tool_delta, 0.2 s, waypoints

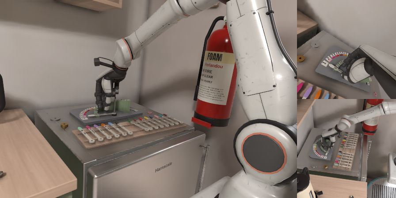R -171 259 840, 0 100 -1, -58 1 81, 16, tips 21 48 177, 34 85 178, 9 86 178, -14 58 94, -30 56 84. Base. Camera 321, 3 24 97, 99 -11 0

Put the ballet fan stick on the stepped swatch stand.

R500500464t500500500m500500500r500500500l500500500 B500500500
